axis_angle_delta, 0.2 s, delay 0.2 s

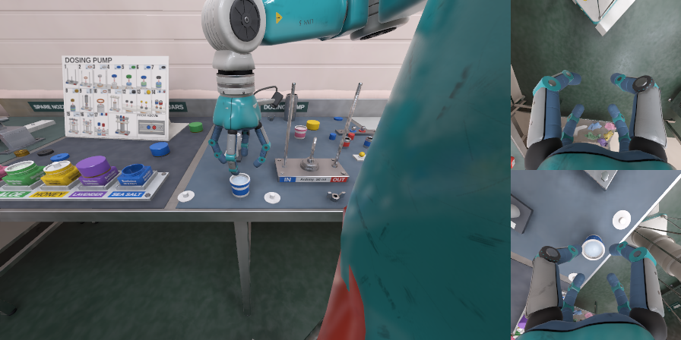R 328 -298 93, 0 0 -100, -42 91 0, 55, tips 0 -35 123, 34 0 123, 0 34 124, -34 0 123. L 334 218 137, 1 0 -100, -100 1 -1, 59, tips 0 36 123, 36 0 123, 0 -36 123, -36 0 123. Base. Head -54 34. Camera 128 -72 274, 48 -67 -57, -81 -58 0

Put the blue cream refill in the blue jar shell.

right position: 0.1 -0.1 -0.4; rotation: 0.00 0.01 1.00 10.4; gripper: 5.6; thumb: 0.0 0.0 0.0; index: 0.0 0.0 0.0; middle: 0.0 0.0 0.0; ring: -0.1 0.0 0.0
left position: 0.0 0.0 0.0; gripper: 6.0; thumb: 0.0 0.0 0.0; index: 0.0 0.0 0.0; middle: 0.0 0.0 0.0; ring: 0.0 0.0 0.0
base: 0.0 0.0 0.0
